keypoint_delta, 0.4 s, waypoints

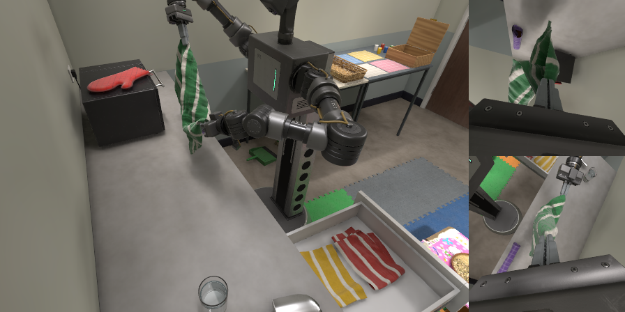R -185 323 1096, 20 88 -44, -38 -34 -86, 2. L -109 552 865, -61 44 66, -74 -2 -67, 2. Camera 1739, 0 63 78, 100 0 0

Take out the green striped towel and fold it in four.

R496529514501497491504499499 L492422484529528506525528497
